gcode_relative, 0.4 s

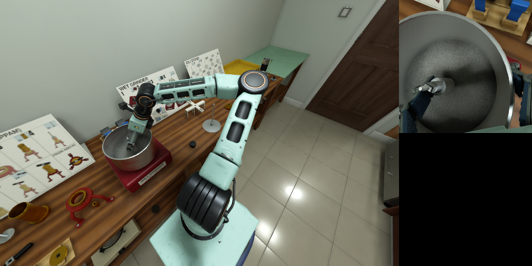R 485 -2 163, 36 33 -88, 65 -76 -2, 111. Base. Camera -25 78 672, 45 -48 -75, -73 -68 0

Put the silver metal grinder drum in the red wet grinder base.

G91 G1 X2.3 Y-1.8 Z-5.9 A-0.5 B-0.6 C-0.2 S101.7
